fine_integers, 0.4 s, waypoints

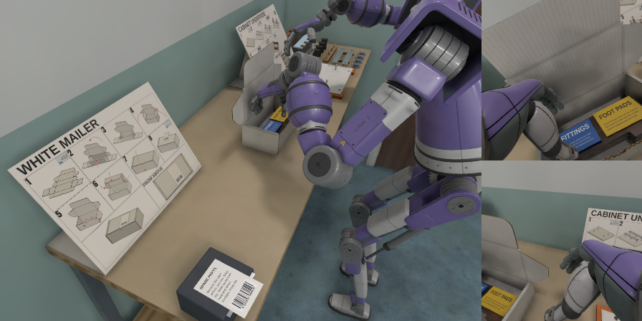R 459 -237 1007, -2 52 -86, 100 2 -1, 73, tips 15 3 124, 21 91 125, 4 91 125, -13 91 122. L 444 68 923, 0 -18 -98, -100 4 -1, 68, tips 15 -5 125, 21 -89 126, 4 -88 126, -12 -89 122. Base. Camera 139 931 1455, 34 -70 -63, -90 -43 -1
45887,-23701,100696,-18888,-19275,-5129,7279,1479,290,12421,2106,9069,12528,388,9069,12517,-1280,9085,12202,44412,6821,92294,20869,-21684,1954,6819,1471,-524,12472,2084,-8859,12565,369,-8828,12592,-1239,-8906,12187,0,0,0

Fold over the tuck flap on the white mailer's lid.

49148,-21200,108886,-19103,-20417,-3146,7262,1483,297,12422,2106,9107,12539,386,9070,12514,-1281,9098,12202,43537,6084,92964,19273,-20092,4963,7785,1480,-8,12458,2081,-9331,12550,372,-9293,12582,-1235,-9387,12171,0,4,-1
